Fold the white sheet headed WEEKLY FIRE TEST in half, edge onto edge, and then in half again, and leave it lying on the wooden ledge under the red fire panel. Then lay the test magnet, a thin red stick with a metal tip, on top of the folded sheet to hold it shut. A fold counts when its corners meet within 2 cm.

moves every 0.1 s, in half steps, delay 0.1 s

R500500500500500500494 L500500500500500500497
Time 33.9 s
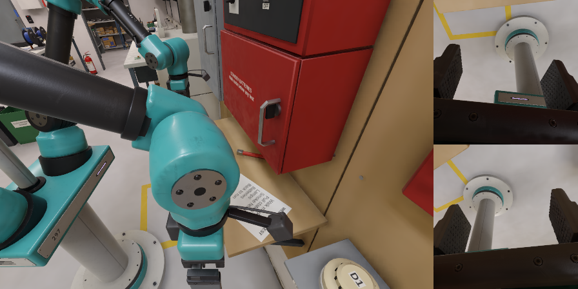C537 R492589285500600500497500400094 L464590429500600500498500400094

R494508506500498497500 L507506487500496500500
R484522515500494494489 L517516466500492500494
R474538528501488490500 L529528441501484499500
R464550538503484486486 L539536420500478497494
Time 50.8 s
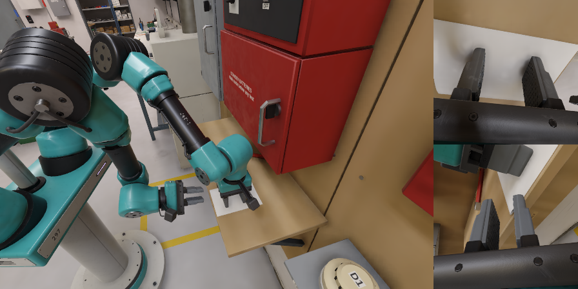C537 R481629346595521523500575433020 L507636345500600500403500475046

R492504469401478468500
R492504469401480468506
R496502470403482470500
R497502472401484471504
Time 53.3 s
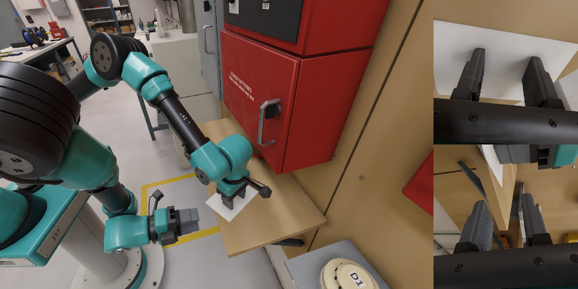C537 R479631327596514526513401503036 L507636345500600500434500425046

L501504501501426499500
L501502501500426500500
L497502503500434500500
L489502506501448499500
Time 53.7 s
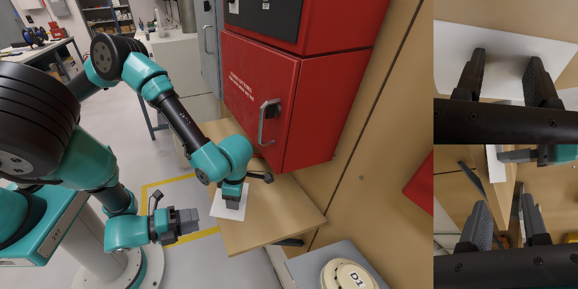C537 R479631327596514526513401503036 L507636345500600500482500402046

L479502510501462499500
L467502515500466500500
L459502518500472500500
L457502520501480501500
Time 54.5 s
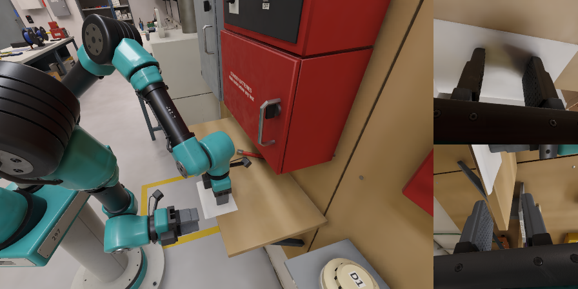C537 R479631327596514526513401503036 L495636350500600500526500403046

L499502501
L499502501501500501500
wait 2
L500498500
R500502503 L500490500500502500497
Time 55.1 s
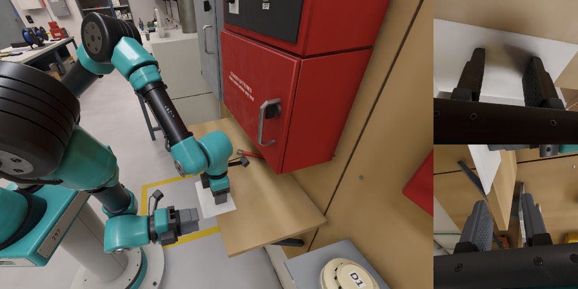C537 R479631327596514526513401503036 L494636351500600500526500404046

R494504520 L501478499500510500496
R491508540500500497500 L503470497500526500495
R488510554 L504472496500558500500
R487512561501500496503 L506476494500588500494
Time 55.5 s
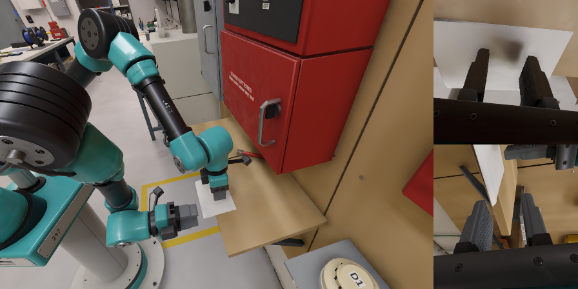C537 R477632333596513526512401503036 L495631350500600500512500401038

R487512564500500494500 L507484496500602500500
R487514564500500494500 L507490496501604501494
R487514564501500496500 L506498494501604501500
R491512562501500496500 L507504493499604501496
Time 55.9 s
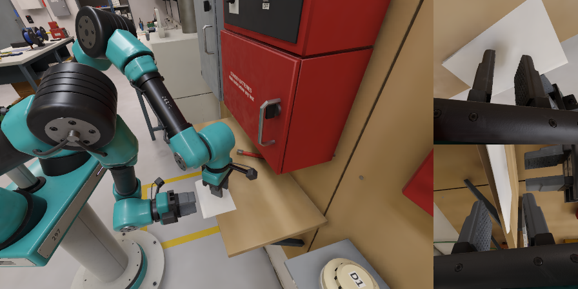C537 R474635346596509526509400503039 L496628349500600501441501419026

R508510554501500496500 L507514496499594501500
R527508538501500499497 L504522496500578500500
R538506524 L501526496500548500500
R538502516500500500464 L501528499500520500500
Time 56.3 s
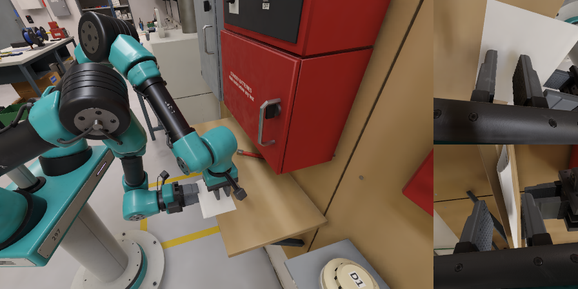C537 R478637356596507526507400502036 L497632348500600500404500471022

R527500507 L501524501
L500518500
R501500501 L499510499
hold
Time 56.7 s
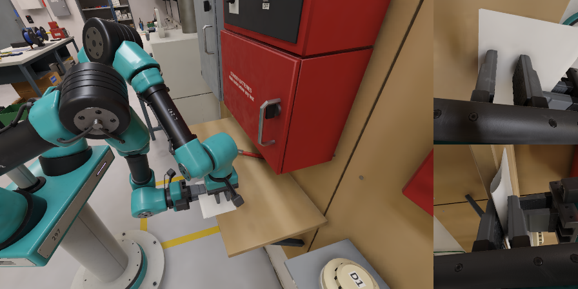C537 R482637358596507526507400502005 L497636348500600500403500475022

L500504500
hold
hold
R500496500516500501500
R501492499535502504500
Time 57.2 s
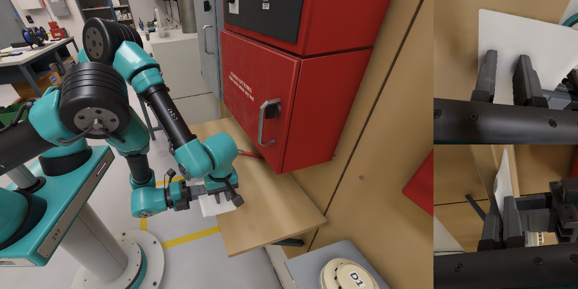C537 R482637358596507526507400501002 L497636348500600500403500475022

R501484496557502506500
R501478493575502510500
R503476489588502517500
R504478484596502523500
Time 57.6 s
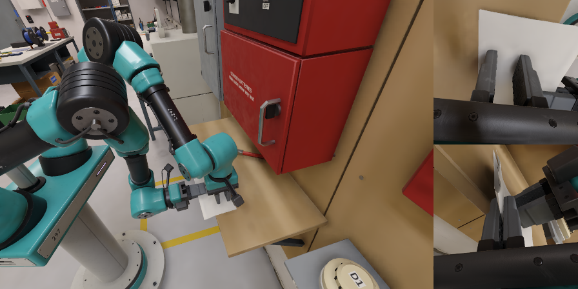C537 R483634357597501526513411456002 L497636348500600500403500475022

R504480482596500526500
R506484480590500523500
R506490480576500520500
R504494484562500517500 L499502499500500500497
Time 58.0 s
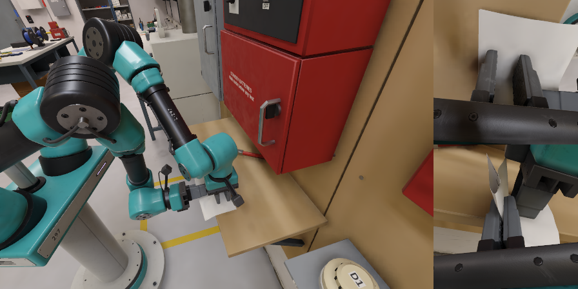C537 R484630353597500525524463410002 L497636348500600500403500474022

R503496489541500510500 L500492497
R503498494523500506500 L501476493500500500492
R506500500511500503500 L506448492
R510498501508500503500 L513424493500500500496
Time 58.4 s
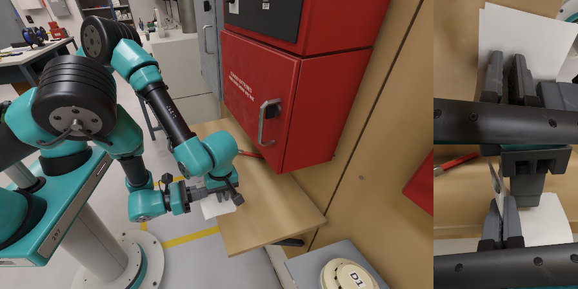C537 R484629351597500525525489404002 L497632347500600500403500475011

R523498500516500504500 L521416499
R535500499530500507500 L525426503500500500495
R545502497554500514500 L531446511501500493500
R545504492575500522500 L531474517503500486500
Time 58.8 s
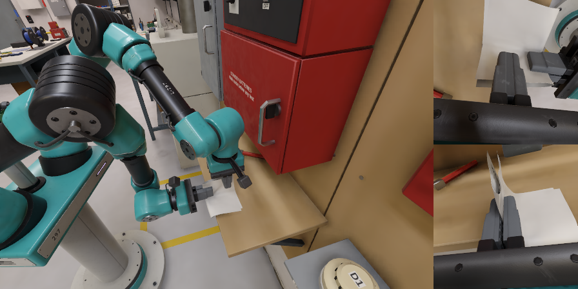C537 R490629351597500525525508404002 L502616347501600500403501474000

R537508486589500527500 L527498519503500489500
R527510482597500530500 L523514517
R517512480602502532500 L520528517
R509510483603502530500 L517538517
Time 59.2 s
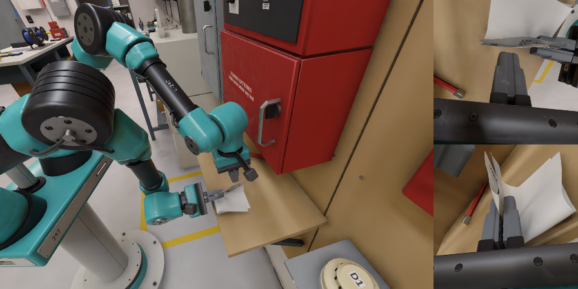C537 R498631348597502525517570431002 L508616351507600502404507475000

R503510489593502526500 L513542513
R501510493578502522500 L508540509
R500508497561502519500 L508536506
R499506499547502513500 L506532503
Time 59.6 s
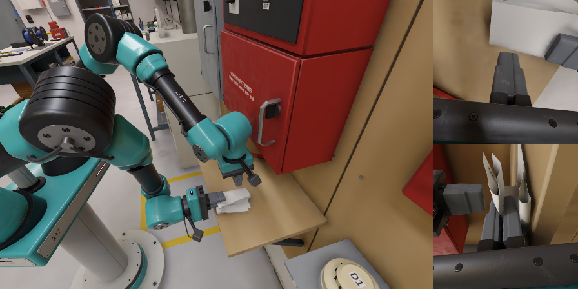C537 R498632346597503525500599487002 L510625354507600502404507475000

R499504501527500507500 L501518501
R499502501511500503500 L500506500
hold
hold
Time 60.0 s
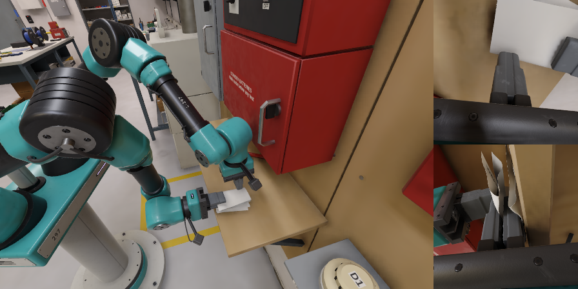C537 R498633345597503525495600504002 L511628354507600502404507474000

R500502500499500501500 L500514500
R500502500499500504500 L500526500
R500502500499500504500 L500530500
R500500500499500504500 L500524500
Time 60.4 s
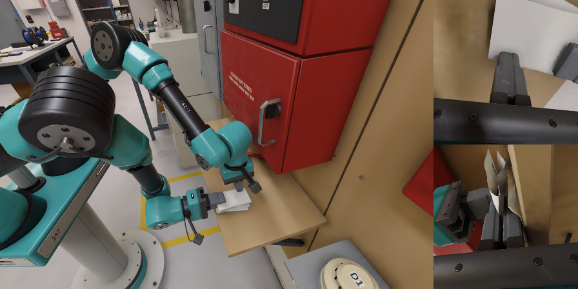C537 R498633345597505525494600504002 L511631354507600502404507475000

R500500500 L500520500
L500518500
L500516500
R500500500501500501510 L500514500
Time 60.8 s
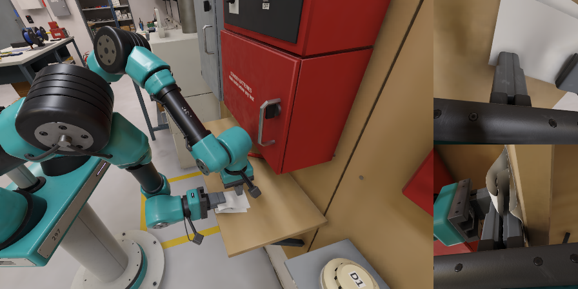C537 R498633346597507525492600503002 L511635354507600502404507475000

R499498501500500506508
R497496500497500511500
R499502499497500517500 L500508500
R496500499496500518500
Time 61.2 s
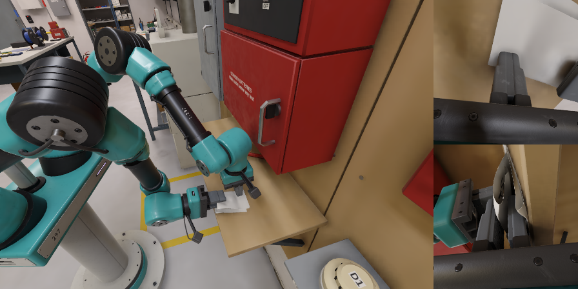C537 R498633346596513525486599501010 L511636354507600502404507475000

R483496497496500516500
R466492491496500513500
R456488487
R455486488500500503495
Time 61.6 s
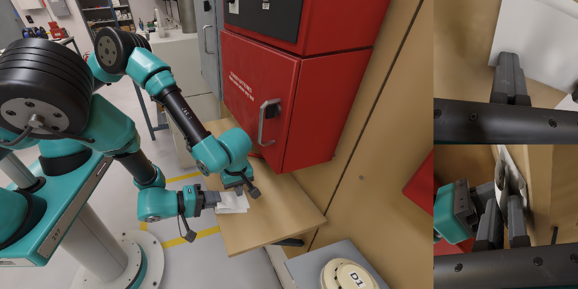C537 R494632345594523524476597499010 L511636354507600502404507475000

R469480500496498499490
R486474511490496499500
R504476521493498499500
R515482524
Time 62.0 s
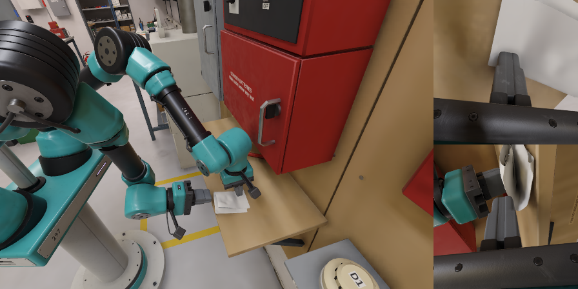C537 R488627345594525525476597494000 L511636354507600502404507475000

R524496521
R527510513
R525522509
R518530504
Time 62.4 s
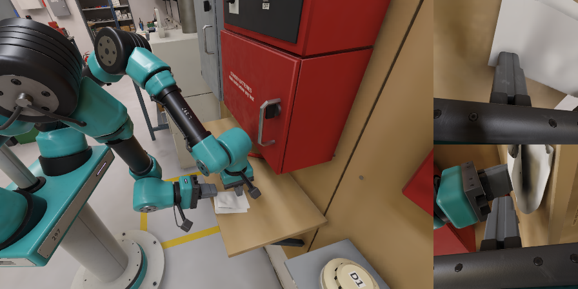C537 R493627349594524525476597494000 L511636354507600502404507475000

R511534503
R506530500
R501524499
R500516500
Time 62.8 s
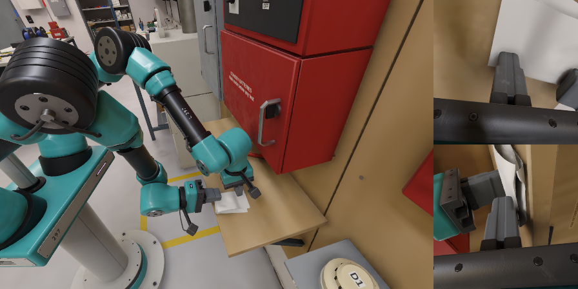C537 R495633349594524525477597494000 L511636354507600502404507475000

R500510500
hold
hold
R500504500499500501500 L500496500
L500482500500500500524
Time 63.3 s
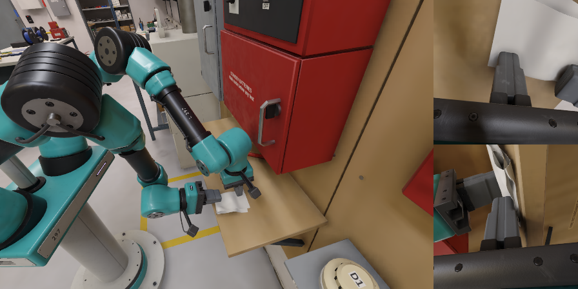C537 R495635349594524525477597494000 L511636354507600502404507475000

L499466501
L497460500500500500539
L493464501
L493472504
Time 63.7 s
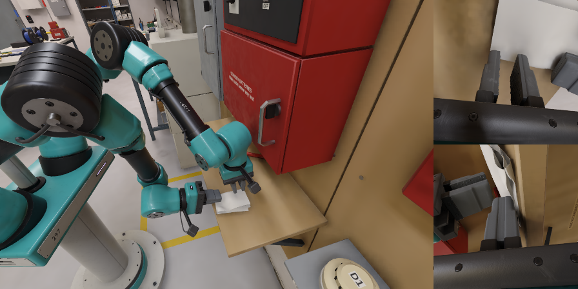C537 R495635349594524525477597494000 L510630354507600501404507475021

L496486504
hold
hold
R499490499 L500500525493480493500
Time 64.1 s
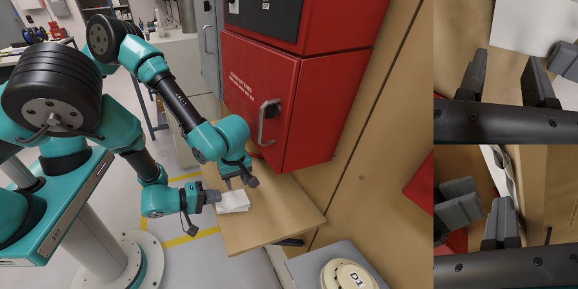C537 R495635349594524525477597494000 L509626354507600502404507475042

R499476499 L498498552485460484500
R499466501 L497496568480452480500
R500464500 L498496569480450480500
R497466500 L500496568482450482500
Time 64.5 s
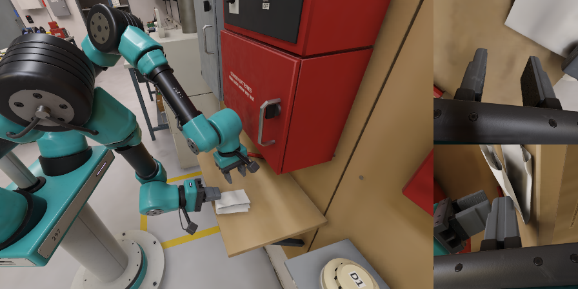C537 R495630349594524525476597494000 L509626363517598495413513452042

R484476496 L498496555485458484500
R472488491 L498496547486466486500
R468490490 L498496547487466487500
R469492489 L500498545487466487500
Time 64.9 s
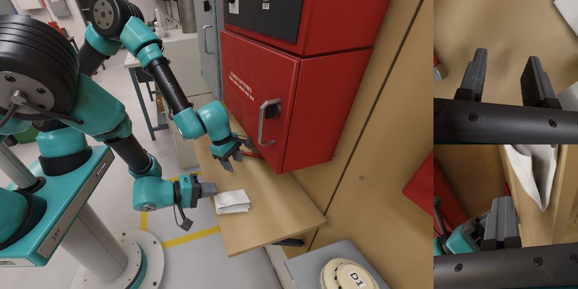C537 R491625348594525525476597494000 L509625376531595491435515426042

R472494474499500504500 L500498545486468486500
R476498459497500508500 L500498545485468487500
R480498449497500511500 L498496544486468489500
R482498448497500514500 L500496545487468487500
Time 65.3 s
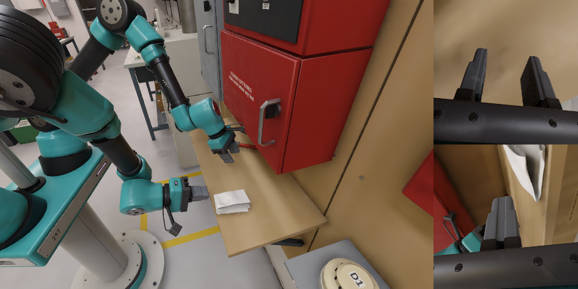C537 R485624343593528524473596493000 L509624386542590491456512411042

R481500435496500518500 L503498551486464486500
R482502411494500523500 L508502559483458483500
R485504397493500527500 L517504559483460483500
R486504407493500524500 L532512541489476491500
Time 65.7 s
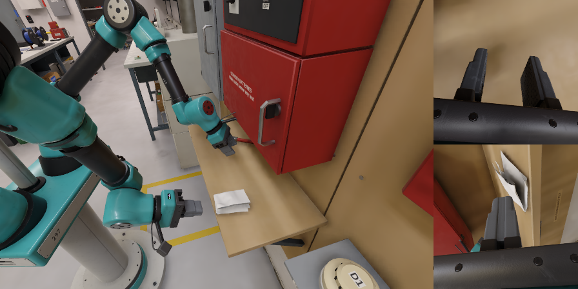C537 R481624328588540523461591490000 L509624397553584495483505402042

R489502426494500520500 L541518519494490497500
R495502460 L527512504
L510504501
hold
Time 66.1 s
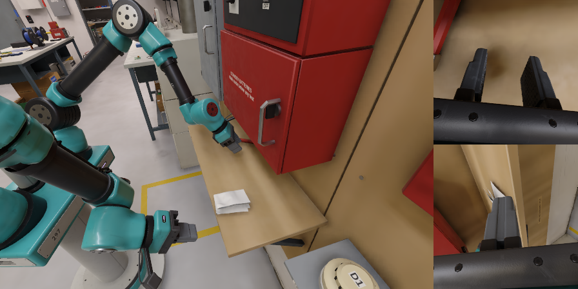C537 R479624313582553522449585486000 L516627403557582497495500400042

L500500500
L499498504503502500500
L496498527507510499500
L493500552511516497497
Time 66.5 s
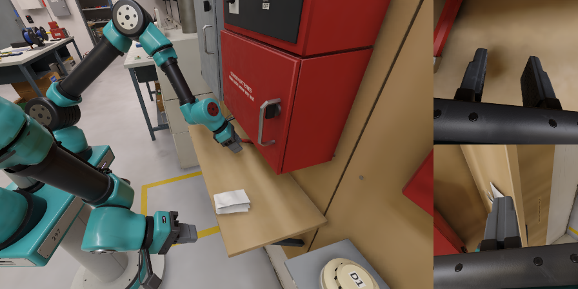C537 R479624313582553522449585486000 L516627403557582497494501400042

L488500576516522496500
L485498585518526496500
L487498575517522497500
L491500554513516499500
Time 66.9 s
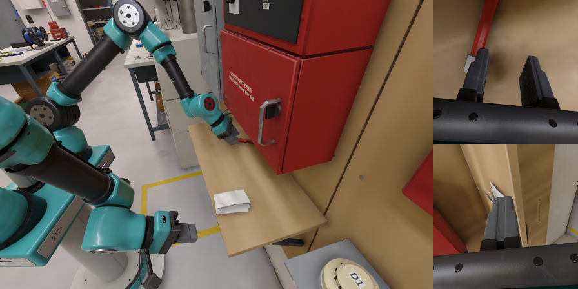C537 R479624313582553522449585486000 L514626418559581497479512403039

L496502527
L500500508501502499500
hold
L500500500500500500500
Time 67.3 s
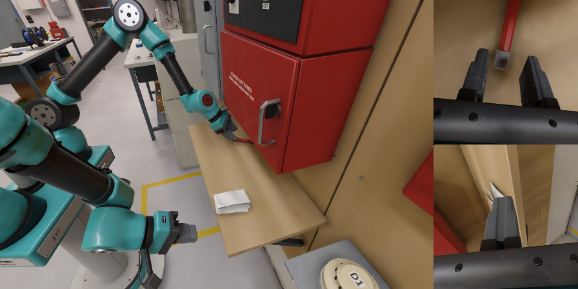C537 R479624313582553522449585487000 L513626425560580497472518406039

L501502499500502500492
L508514503499506501500
L516524504499508501489
L520528503
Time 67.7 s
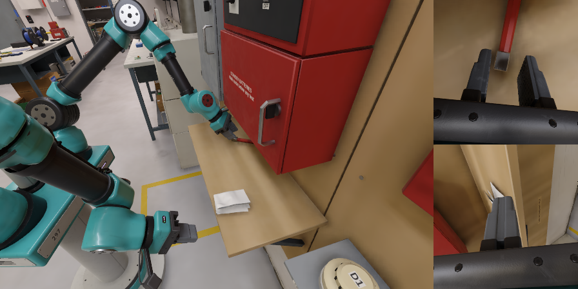C537 R479624313582553522449585487000 L514628425560580496470518406031

L518522499500502500500
L510512499
hold
L500500500
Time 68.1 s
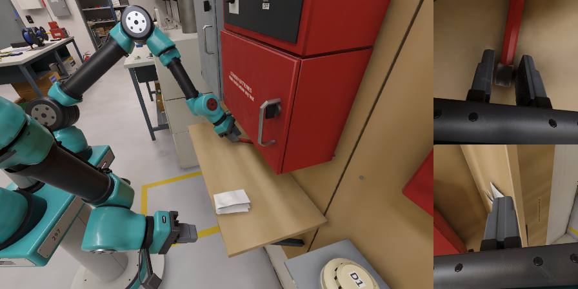C537 R479624313582553522449585487000 L517632426559580494467517407027

L501500501500500500473
hold
L500500500
hold
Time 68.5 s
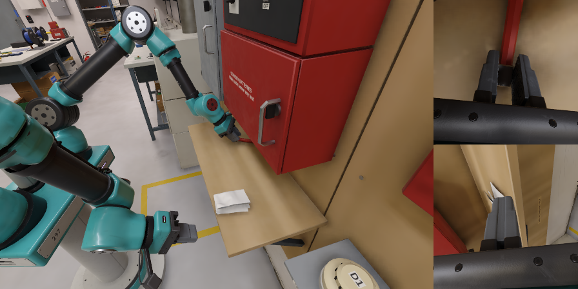C537 R479624313582553522449585487000 L517632426559580494467517407017

hold
hold
L486486494
L472472489499496501500
L462462470496488501500
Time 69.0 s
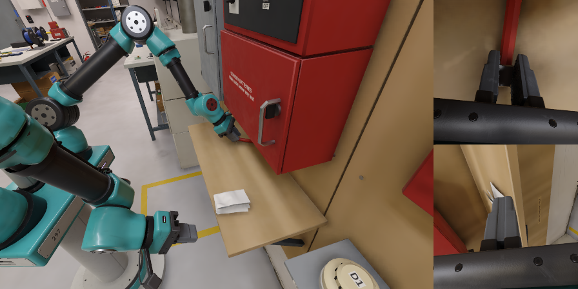C537 R479624313582553522449585486000 L516631425559580494467517407017

L461462449493480501500
L469472421493478501500
L479486397494480500500
L486496387494484500500
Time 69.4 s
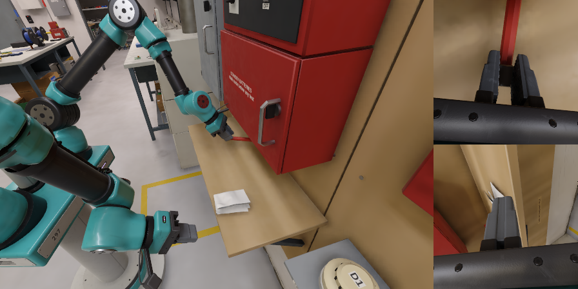C537 R479624313582553522449585486000 L508624414559581498479513403017

L489496384494484500500
L489496381494484500500
L491496383494484500500
L489496384494482500500
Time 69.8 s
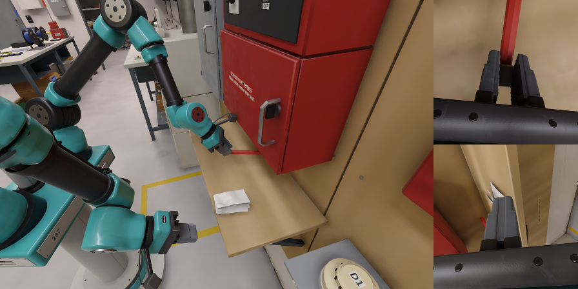C537 R479624313582553522449585486000 L505623389559581502491509401017

L489498384494482500500
L491496383494484500500
L489496384494484500500
L489496392494486500500
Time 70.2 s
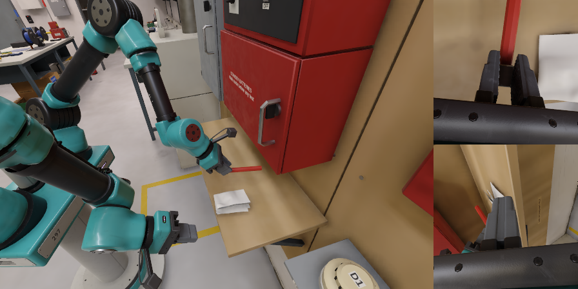C537 R479624313582553522449585486000 L503622367558581506503505400017

L491498402494486500500
L493498428497490500500
L496498450497494500500
L497498475
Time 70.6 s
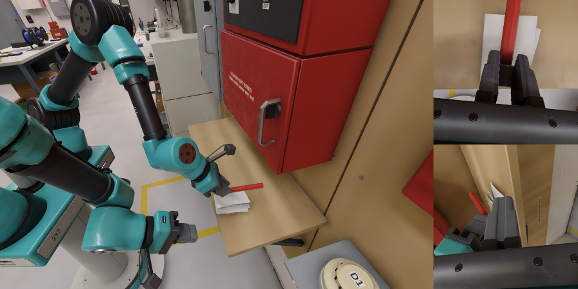C537 R479624313582553522449585487000 L501622343557582509515501401017

hold
L500498500500500500500
L501500501
hold
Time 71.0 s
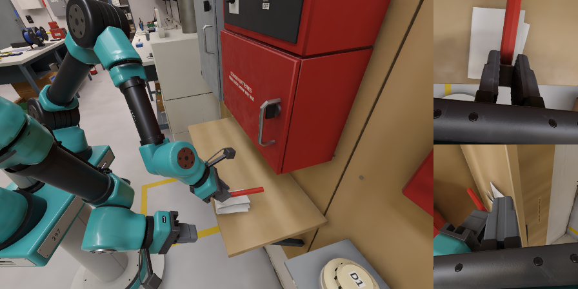C537 R479624313582553522449585487000 L500621340556582509516500401017

hold
hold
R502500476 L500516500
R502500453 L497532500
R503500443 L497540500501498499500
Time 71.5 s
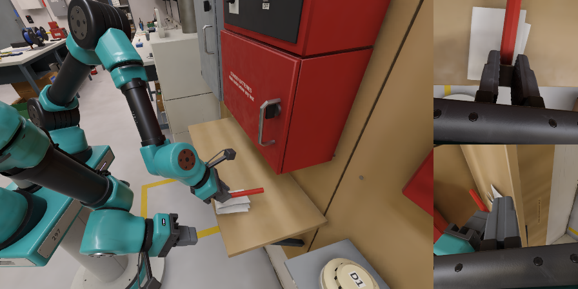C537 R479624309582553522449585487000 L500624340556582509516500401017

R502498451 L500538500
R500500469 L500530500500500500500
L500522500
R500500500 L500512500
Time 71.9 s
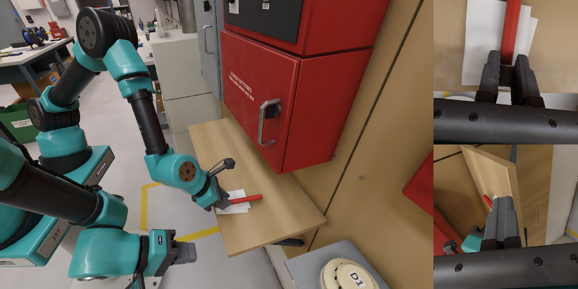C537 R479624301582553522449585487000 L500631340557582510517500401017

L500504500
hold
hold
L500500500500500500510
L500500500500500500507
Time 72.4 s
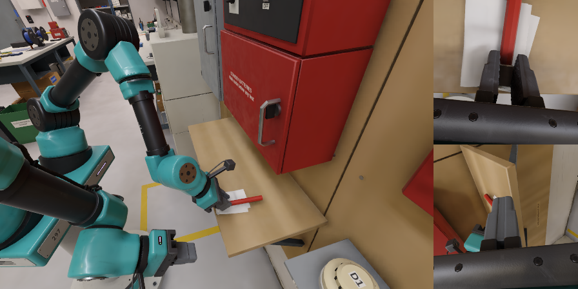C537 R479624301582553522449585487000 L500632340557582510516500401017

hold
hold
L500490500
L500472500
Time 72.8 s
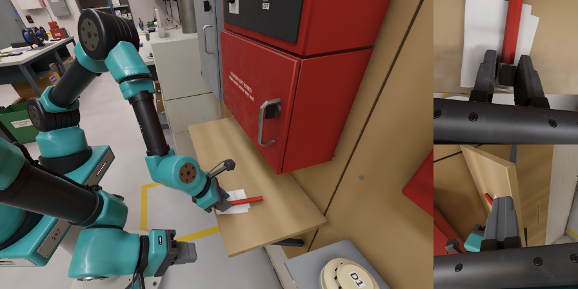C537 R479624301582553522449585487000 L500632340557582510516500401024

L497458500500500500509
L493450499500502503500
L489456500500504511514
L486466500501506521500
